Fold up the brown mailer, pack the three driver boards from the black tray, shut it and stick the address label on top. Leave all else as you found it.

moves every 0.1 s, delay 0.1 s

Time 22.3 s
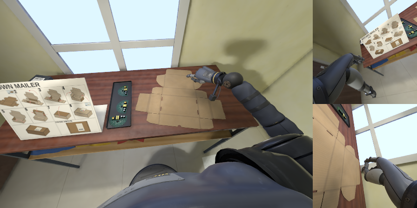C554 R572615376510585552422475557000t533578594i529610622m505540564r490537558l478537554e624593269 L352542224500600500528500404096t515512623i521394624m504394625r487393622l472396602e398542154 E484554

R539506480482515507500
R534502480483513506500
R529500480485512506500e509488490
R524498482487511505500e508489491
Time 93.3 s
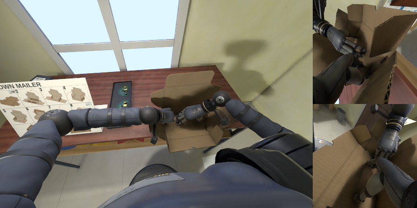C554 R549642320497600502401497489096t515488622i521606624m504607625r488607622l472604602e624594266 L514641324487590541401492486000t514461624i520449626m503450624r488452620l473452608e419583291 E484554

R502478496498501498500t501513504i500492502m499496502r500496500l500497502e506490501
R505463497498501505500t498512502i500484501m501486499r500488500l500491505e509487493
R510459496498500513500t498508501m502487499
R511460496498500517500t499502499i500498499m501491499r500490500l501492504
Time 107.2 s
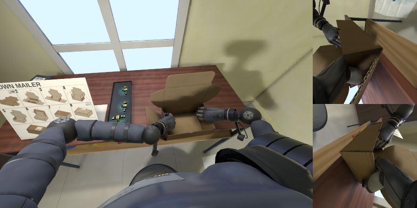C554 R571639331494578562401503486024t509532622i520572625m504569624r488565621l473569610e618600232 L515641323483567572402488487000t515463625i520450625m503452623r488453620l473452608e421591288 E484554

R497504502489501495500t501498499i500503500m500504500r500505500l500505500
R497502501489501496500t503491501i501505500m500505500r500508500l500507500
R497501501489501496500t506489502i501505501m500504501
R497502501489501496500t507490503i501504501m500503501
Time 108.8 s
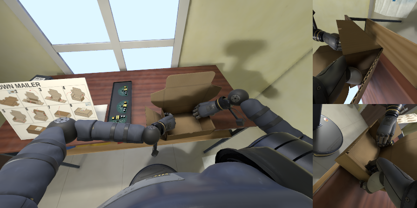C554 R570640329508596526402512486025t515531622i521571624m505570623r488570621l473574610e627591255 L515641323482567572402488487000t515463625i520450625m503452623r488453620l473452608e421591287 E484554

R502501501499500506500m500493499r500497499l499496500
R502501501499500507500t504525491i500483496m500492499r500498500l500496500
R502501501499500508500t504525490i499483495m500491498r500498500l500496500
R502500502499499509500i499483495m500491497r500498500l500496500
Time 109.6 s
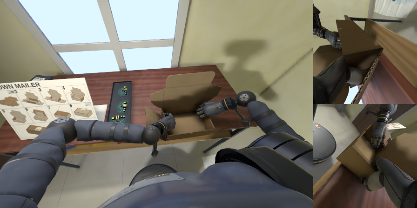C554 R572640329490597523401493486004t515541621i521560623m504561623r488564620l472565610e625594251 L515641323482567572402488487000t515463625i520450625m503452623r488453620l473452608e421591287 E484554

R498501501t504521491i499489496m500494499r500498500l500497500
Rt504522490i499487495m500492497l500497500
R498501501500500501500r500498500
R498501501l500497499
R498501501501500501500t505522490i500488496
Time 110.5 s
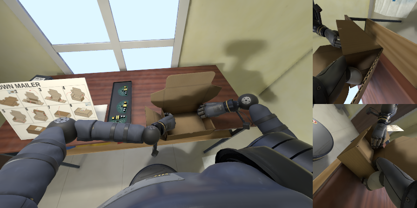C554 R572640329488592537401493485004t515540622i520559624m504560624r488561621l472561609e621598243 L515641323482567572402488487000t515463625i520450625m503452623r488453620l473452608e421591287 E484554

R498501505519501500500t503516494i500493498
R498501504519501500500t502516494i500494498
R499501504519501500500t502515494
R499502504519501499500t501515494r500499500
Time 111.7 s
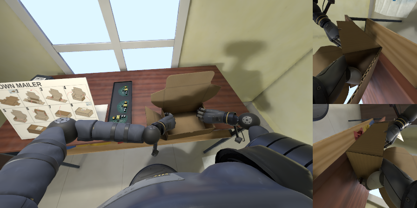C554 R572639333494566575401506486009t520536624i521560624m504560624r488561621l473562609e611605227 L515641324483567572402489487000t515462625i520450625m503451624r488453620l473452608e422591288 E484554

Rt498503499
Rt498504499
Rt498504498
R502510506t498505498
R502504507506500503500t498501498i500503500m500503500r500503500l500504500
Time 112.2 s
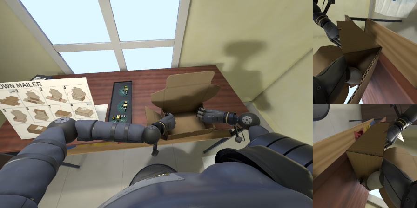C554 R572639333494566575401507486008t519536623i521558624m504560624r488561621l473562609e611605227 L515641324483567572402489487000t515462625i520450625m503451624r488453620l473452608e422591288 E484554

R502499507504499502500t496488500i500515501m500512501r500510500l500513500
R502496505500497501500t495479500i500520501m500515501r500516501l500514500
R501495504494498499500t497480501i500515501m500513501r500512501l500513500
R500497502488500497500t499490501r500507500
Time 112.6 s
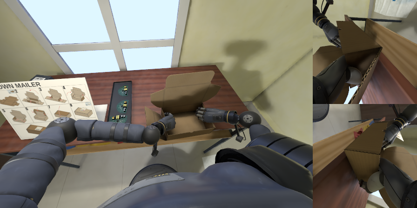C554 R572637332493569572401506484038t515521623i521575625m504574625r488574622l473575609e614603229 L515641323482567572402488487000t515463625i520450625m503452623r488453620l473452608e421591287 E484554

R498499501485501496500r500503500l500504500
R498501500484501496500
R497503499483501496500
R497504500482502495500
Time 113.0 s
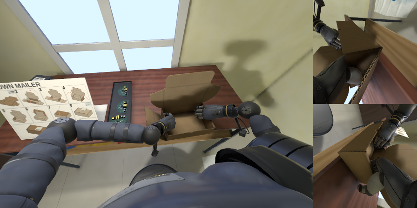C554 R571637331498584554402508484048t515515624i521578626m504578625r488579622l473581610e621598240 L515641323482567572402488487000t515463625i520450625m503452623r488453620l473452608e421591287 E484554

R497505500482502495500
R496505500482502496500 L496516500t503473488i500513494m501504498
R497505501483502496500 L496513500497499501500t501491497i500504498m500501499
R498505501485501496500 L497509500496498500500t500501500i500499500m500499500r500499500l500499500
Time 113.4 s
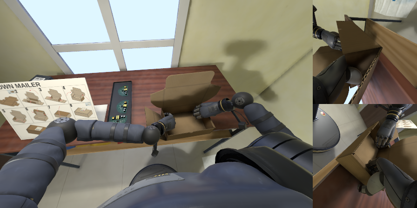C554 R570639329506595530402511484048t515515624i521578626m504578625r488579622l473581609e626593255 L515641323482567572402488487000t515463625i520450625m504452624r488453620l473452608e421591287 E484554

R498507501488501496500 L497505500496498499500t500502500i500498500m500498500r500497500l500498500
R498509499490502497500 L497500499496498498500t500503500i500496500m500496500r500496500l500496500
R500512499494501497500 L498494498496498495500t501504500i500495500m499496500r500495500l499495500
R501514498498500497500 L499488498496498491500t501512500i501484501m500488501r499484501l499485501
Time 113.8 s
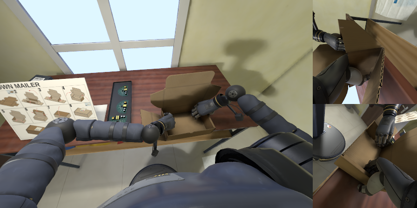C554 R569640329511599513402513485046t515515624i520575625m504578625r488579622l473581609e626591262 L514640322483572567402491485003t514465625i519447625m503448623r488450620l473449608e419591286 E484554

R502514498i502505501 L500484498495498488500t501518499i501481500m500483501r500481502l499477501
Ri502507502 L500484498494498487500t500522499i501480500m501475501r500472502l500473501
Ri503509502 L499483497494498486500t500522500i501476500m501474501r500478502l500474499
Ri503510502m500501500 L498482495494499485500t500514500m501480500l501485499
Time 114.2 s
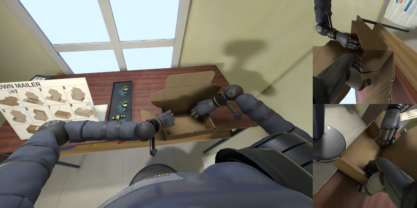C554 R569641329511599513402513485045t515515624i520573624m504578625r488579622l473581609e627591263 L514633320495579561402508482047t515487624i520424625m503425625r488423622l472421610e412591283 E484554

Ri503511502 L498482494494499485500r500490499e481500487
Ri503512502 L496483491495498485500m500496500l500497499e481503484
L487488479496497484500
Ri503513502 L477493465498497483500
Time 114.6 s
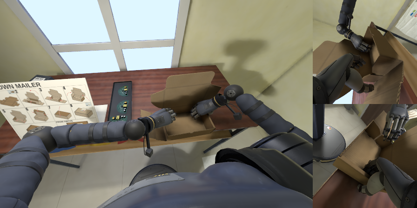C554 R569641329511599513402513485046t515515624i521574624m504578625r488579622l473581609e626591263 L513626315513583555407529478072t515497624i521410625m504410625r488410622l472409609e402594273 E484554

Ri503514502 L472495459499497482500
Ri503515502 L472497458500496482500
Ri503516503 L472502458500496482500
L474507459499496483500e477505411
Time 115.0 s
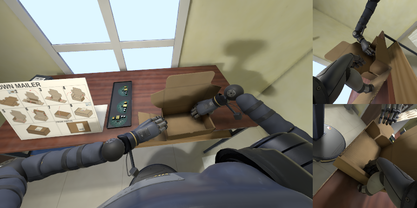C554 R569641329511599513402513485046t515515624i521574624m504578625r488579622l473581609e627591263 L501623297532577555420553473072t515497624i521410625m504409625r488409622l472408608e387602240 E484554

Ri504517502 L479509467499497486500e488500425
Ri504518501 L485509477500498490500
Ri504519500 L488508482500499492500
Ri504520500 L489508483500499492500
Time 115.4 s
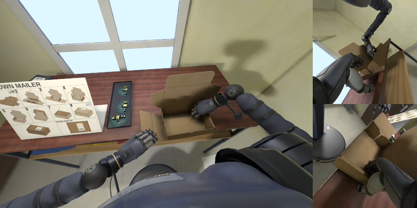C554 R569640329511599513402513485046t515515624i521574626m504578625r488579622l473581609e627591263 L493625284545570556433567470072t515497624i521410625m504410625r488409622l472408608e384601211 E484554

Ri504520500 L487512486499498492500
Ri504521500 L485517490499498492500
L483520493499498491500e529502450
Ri504521500 L483519494499498491500
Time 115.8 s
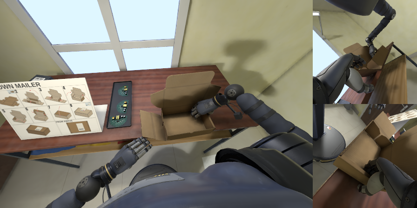C554 R569640329511599513402513485047t515515624i521575625m504578625r488579622l473581609e626591263 L487631278552564556442575468072t515497624i521410625m504410625r488409622l472408608e395602186 E484554

Ri503522500 L488512497500498494500
hold
L500501502
R501515497i504523500
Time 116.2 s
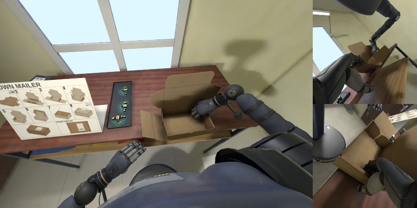C554 R569641329511599513402513485047t515515624i521576625m504578625r488579622l473581609e626591263 L482635276556560557449579467072t515497624i521410625m504410625r488409622l472408608e399603181 E484554

hold
hold
L501500501
Ri504524499
L501500500
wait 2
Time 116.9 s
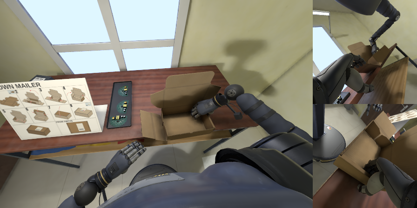C554 R569641329511599513402513485047t515515624i521577625m504578625r488579622l473581609e626591263 L483635276556560557449579467072t515497624i521410625m504410625r488409622l472408608e399602181 E484554

L494499521
L490497538
Ri504523500 L499493539502501499500
L511489531505502498500
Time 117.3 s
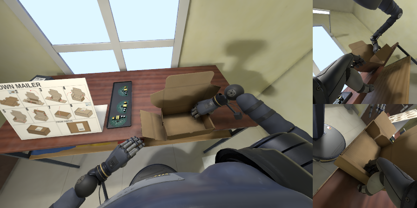C554 R569641329511599513402513485047t515515624i521577624m504578625r488579622l473581609e626591263 L480634286556560557448579467072t515497624i521410625m504410625r488409622l472408608e395606191 E484554

L519484523507502499500
Ri503523500 L522481517507502499500
L523481518506503499500
L523484521506503499500
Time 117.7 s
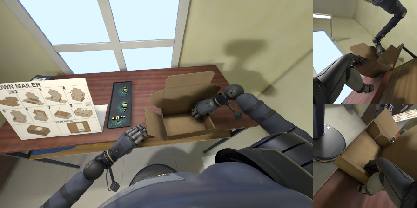C554 R569641329511599513402513485047t515515624i521577625m504578625r488579622l473581609e626591263 L489626295559553561449583477072t515497624i521410625m504410625r488409622l472408608e397613203 E484554

L523488523506503499500
L523490525506502499500
L523492527505502498500
L522495527505502498500i500501500
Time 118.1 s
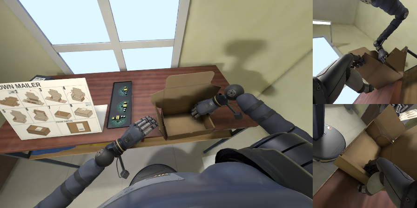C554 R569641329511599513402513485047t515515624i521577625m504578625r488579622l473581609e626591263 L499620305562546563450586487072t515497624i521410625m504410625r488409622l472408608e403619217 E484554

L521497522506497500500
L521499516507492501500t500499500
L520502512507489501500
L519504512507488502500
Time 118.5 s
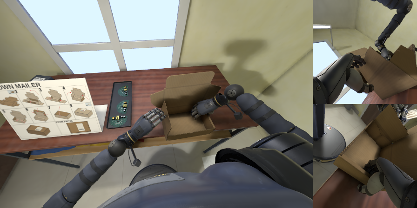C554 R569641329511599513402513485047t515515624i521577625m504578625r488579622l473581609e626591263 L508619313558539571451587492071t515497624i521411625m504410625r488409622l472408608e417626219 E484554

L516505513504492507500i501499500
L514504514500497512500
L511504515497500515500i501499500
L508505514496500517500e457469575
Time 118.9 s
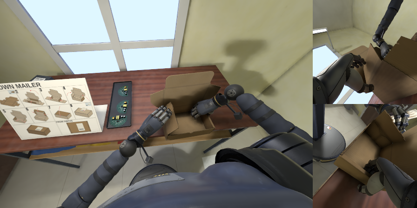C554 R569641329511599513402513485047t515515624i521577625m504578625r488579622l473581609e626591263 L514620319546542578441581491071t515496624i521410625m504410625r488409622l472408608e416625232 E484554

L506507512496500518500
Ri504523500 L506508510496500519500t500498500r500502500l500502501
L507508507496500519500t500494500i500503500m500501500
L508508504497500519500t500489500i500506500m500503500r500503500l500503501
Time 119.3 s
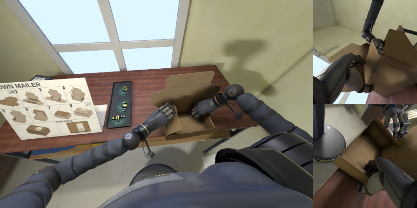C554 R569640329511599513402513485047t515515624i521577625m504578625r488579622l473581609e626591263 L517623323533557576422561488071t515495624i521409625m504410625r488410621l472409608e406609260 E484554

L507509503497500519500t500484500i500510501m500505500
L506510503496500518500t501490500i500507501m500503500r500505500l500504500
L505511503493502515500t502493500i500504500e509472534
L504512504491503511500t502496500i500501500e508472529
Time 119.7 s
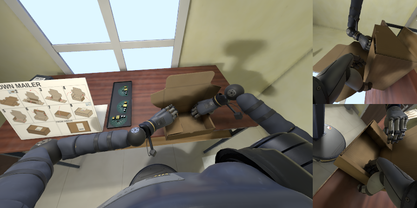C554 R569640330511599513402513485047t515515624i521576625m504578625r488579622l473581609e627591263 L518627323515567573408537485059t512488624i521415626m504414625r488415621l472413609e409597277 E484554

L503511504491503509500t503497500m500499500
L503510502490502508500t503496500
L502509501490502506500t503491500i500503500m500501500
Ri504524500 L502508501491502505500t502487499i500506500m500503500
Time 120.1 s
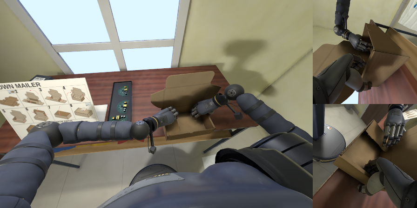C554 R569640329511599513402513485047t515515624i521576625m504578625r488579622l473581609e626591263 L518631323507577563404522484058t513487624i520415626m504413625r488416622l472414609e412587285 E484554

L502508501491502506500t503477496i501511499m500506499
L502507500490501506500t503476495i501512499m500506499
L503507500490501506500
Ri504525499 L504507500490501506500t506475494i500517497m500510499r500506500l500506500
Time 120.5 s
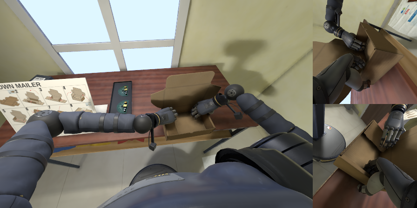C554 R569640330511599513402513485047t515515624i521576625m504578625r488579622l473581609e627591263 L517634323500585552402510483043t510478623i521422625m504419624r488416622l472414609e415578291 E484554

L505507500490501507500t507478495i500515497r500511500l500511500
Ri504526499 L506507500490501507500t508481496i500511498m500507500r500510500l500510500
L506507499490501505500t508485497i500503499m500502500
L505508498490501504500t508487498i500500501m500499500
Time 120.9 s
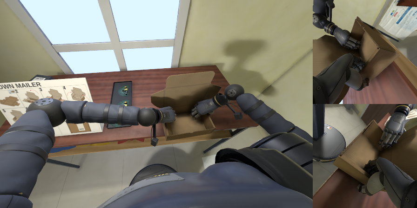C554 R569640329511599513402513485047t515515624i521576625m504578625r488579622l473581609e627591263 L516636323489591541401496483028t510474622i521433624m504429624r488427622l472425609e420570296 E484554

Ri504527499 L505508498490500504500t507490499i500498501
L504506499490499503500t506487497i500501500
L504506499491499502500t505484496i500505499m500501500e507493504
Ri504527498 L503506499492500500500t504481494i500507498m500503500e506494503
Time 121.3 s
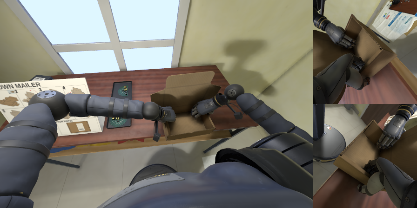C554 R569640329511599513402513485047t515515624i521576625m504578625r488579622l473581609e626591263 L515638322483594528402487484028t513472623i520431624m504428624r488428622l472426609e424566298 E484554

L503506499494500499500t505477492i500509497m500504499e503499501
Ri504527498 L502507499t505477492i500510497
L502507498t505473491i500515497m500506499r500505500l500505500
L501506498499500498500
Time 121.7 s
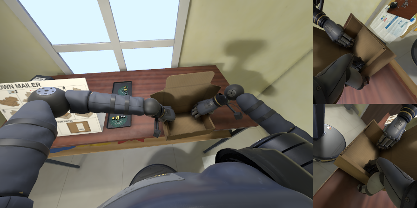C554 R569641330511599513402513485048t515515624i521577625m504578625r488579622l473581609e626591263 L515639322483596523402486484025t513470622i520430624m504430623r488428622l472426609e424565299 E484554

L500506498500500495500i501517496m500507499r500504500l500505500
Ri503526499 L500506498500501493500r500502500l500502500
L499506498500501492500
Ri503525499 L499506498500500492500
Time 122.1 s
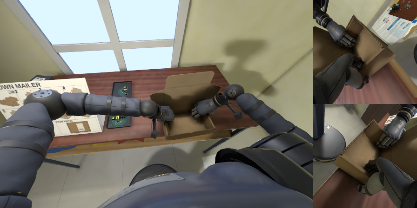C554 R569641329511599513402513485048t515515624i521577625m504578625r488579622l473581609e626591263 L514639321489597524402493484021t512467622i520431624m504432624r488433622l472431609e419567296 E484554

L499506498500500492500t506476491i500518495m500509497r500503500l500503500
L499505498500501491500
L500505498500501492500i500518495m501509497r500504500l500503500
L501504498500501494500t506481493m501508498l500503500
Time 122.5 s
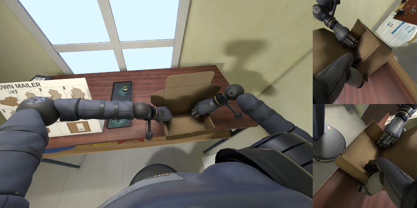C554 R569641329511599513402513485047t515515624i521577624m504578625r488579622l473581609e626591263 L512640321500597525401504484006t512459620i521439623m504437623r488436622l472434609e412571292 E484554

Ri504525499 L504503499500501496500t506483493i499512496m500504500r500503500l500503500
Ri504524500 L504503499t506482493i499513495m500505499
Li499514495m500506498r500503500l500502500
Lt507481492r500505498l500502500
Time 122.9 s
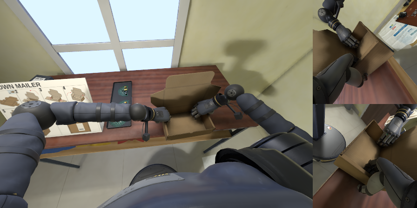C554 R569641329511599513402513485047t515515624i521577625m504578625r488579622l473581609e626591263 L512640321504596526402508484004t512459620i521440624m504439623r488439622l472437609e411572291 E484554

L504503499500500499500t507482493i499513495r500505498
L504503499506500501500t507485495i499512496
L504503499513499503500t506486495i500510496m500504498l501502500
L503503501517499504500t506487496i500509497r501503499
L503502503518499505500t506487496
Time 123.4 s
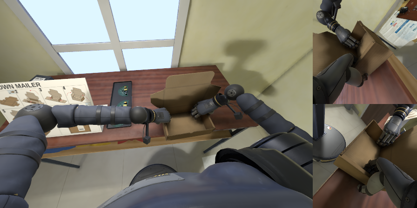C554 R569641329511599513402513485047t515515624i521577625m504578625r488579622l473581609e626591263 L512639321500592538401506485004t512460621i521441624m504440623r487440622l473438609e411579289 E484554

L502503503518499505500t505488496m500503499l500501500
L502503504518499505500i499507498
L502503505517499505500t503487496i500508498m500504499r500502499l500502499e508517495
L502504505517499506500e509515496
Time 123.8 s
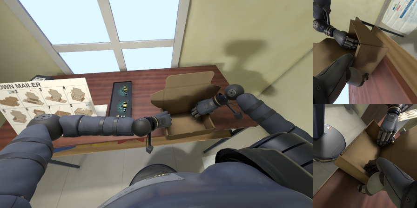C554 R569640330511599513402513485047t515515624i521577625m504578625r488579622l473581609e626591263 L512639322492579561401502485005t515460622i521441624m504440623r488440621l473439609e414586287 E484554

L502506506517500507500t501486495m500504498
L501511505515500508500t499490496i499506498m500503499r500501500l499500500
L500514505511500506500t497496499i499502500m500501500r500499500l500499500
R500514497500499498500t500504500i502508501m500496500r500496500l500497500 L500516505t497500499i500498500m500498500
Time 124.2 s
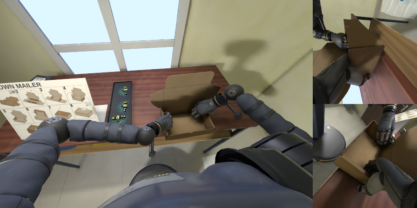C554 R569641330511598513402513485047t515515624i521577625m504578625r488579622l473581609e626591264 L512639323485566573401496484005t520462623i521442624m504442623r488441621l473441609e417589287 E484554

R501508498503499500500t500512500i501492501m500488500r500488500l500489500 L499517505507501502500t497499499
R502502498506498501500t500512500i501490501m500488500r500488500 L498517505m500499500r500499500l500499500
R503499500511498502500t500511500i501488500m500489500r500489500l500490500 Li500501500
R503498502515498503500t500498500i500492499m500495500l500495500 Lt498496499i500501500
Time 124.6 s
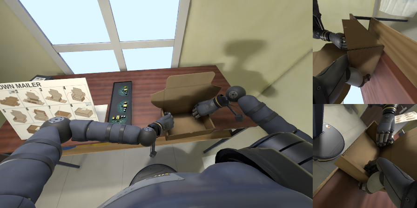C554 R570640329508598520402512485027t515526624i521570626m504567625r488567622l473571610e626592257 L513639323485567573401495485010t518466623i521440624m504440623r488440621l473440609e418589287 E484554

R503497503517498504500t500501499m501500500r500496500l500494500 Lt498495499m500501500
R503497504517498504500t501512497i499493498m500498499r500499500l500497500 Lt499494499
R504497504517498504500t502521494i499489497m500495498 Lt499493498
R504498504518498504500t500496501i500500501m500498500
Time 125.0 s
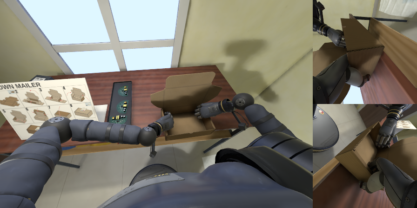C554 R571638330501590544402509485015t516532623i521560624m504563625r488562622l473564610e623596243 L513639323485567573401495485008t517465623i521441624m504441623r488439621l473439609e417589287 E484554

R502499504518498505500t499500500i500503501r500497500l500497500 Lt499493498
R502500504518499505500t500507498i500498499m500499500 L497515505508500501500t499492498
R502503504516499504500t501516495i500492497m500496498r500501500l500501500 Lt499493498
R501504503514499503500t501510498i500495499m500497499r500497500l499497500
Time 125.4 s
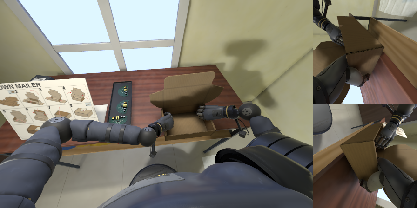C554 R572637332494575566401506485009t516535622i520558624m504560624r488560622l473562610e616602230 L513639323485566573401495484007t516463623i521441624m504441623r488439621l473439609e418590287 E484554

R501504503509499502500t499508498r500496500l499496500
Rt496507498l499495500
R499501503t495503499i500499500m500500501 Lt501492498
Rt495501499l500499500
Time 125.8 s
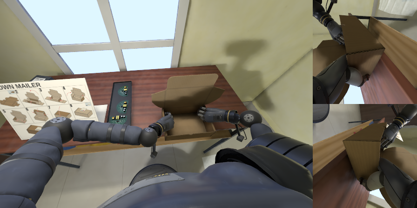C554 R572637333493568573401506485007t519536623i521557624m504558624r488558622l473558610e613603228 L513639323484566573402494484007t515463623i521441624m504441623r488439621l473439609e418590287 E484554

R499502501502500501500t495499500i500501501m500501501 L495513505507502500500t501492497
R500503496506503501500t497499500 L497505506507505500500t501492497
R501504491508506501500t500499500i500502500r500499500 L498497506508508499500t501492497
R501503492506504501500t501500501i501500500r500498500l499498500 L498496505508507498500
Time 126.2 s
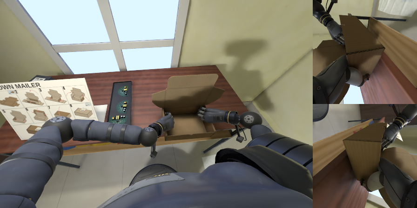C554 R572637331494564576401505488010t515534623i521558625m504559625r488556622l473558610e609604221 L513639323485566574401493487007t517463623i521440625m504441623r488439621l473439609e417588287 E484554

Rt501502500i500499500m500499500 Lt499497499i499500500m500498502r500503501l499501501
Rt501511497i500494498m500497499 Lt500490497i499506498m500501500
Rt502520493i499490497m500495498 Lt501481492i499511496m501505498
R501505500502500500500t503525489i499488495m500494497 Lt501477490i500512496r500504498
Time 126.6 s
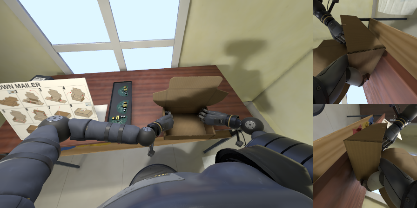C554 R572637329496563578401505491007t515535623i521557624m504557624r488554622l472556610e608604219 L513638323488562577401493490007t517462623i521441624m504440624r488441622l472440610e416588287 E484554

Rt503524490r500496498 Lt501477490r500505498l500501500
Rt503524490i499487495m500495498l500498499 L501500501m500504499
Li499511496r500504499
Rl500499500
R500503502 L501500502
R498499509502497501500 L499496506501500499500r501505498
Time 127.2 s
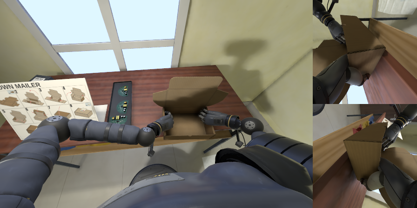C554 R573637329497563578400506492004t515537623i520556625m504555624r487554621l473555609e609604219 L513637323488562577401494490005t517461623i521442624m504441624r487442622l472441610e417588287 E484554

R495494518502495501500 L497491512501498499500
R492492527502494501500 L495490517501496498500e498492504
R490492532501494501500 L494491519501495499500
R488494536500493500500 L492492523501494499500
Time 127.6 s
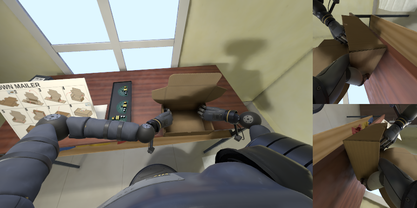C554 R570634338492562578401505486004t515537623i520556625m504555624r487554621l473554609e613606232 L511634329484562577401494485005t517461623i521442624m504441624r488442622l472441610e416584288 E484554

R487496539500493500500 L491494526500494499500t501476489r500504498
R486497541500493501500l498501500 L491496528500493499500m500503499
R487497539500493501500 L491497527501493499500
R492498524500495500500 L495498516
